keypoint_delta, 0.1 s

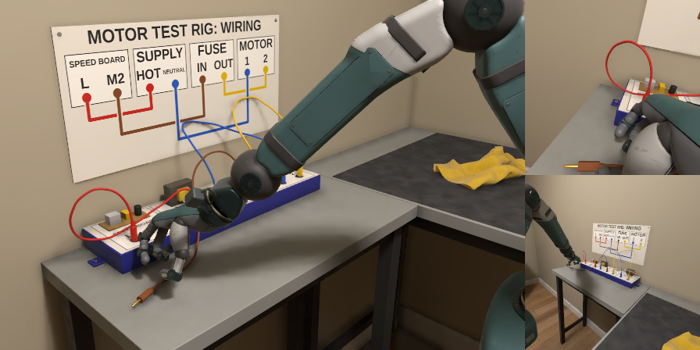R -176 424 688, -39 85 -35, -67 0 74, 27, tips 16 17 108, 16 75 108, 6 44 74. Base. Camera 459, 0 35 94, 100 0 0

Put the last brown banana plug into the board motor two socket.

R500502505492498507506499493t501507498i501494499m500500500 B500500500
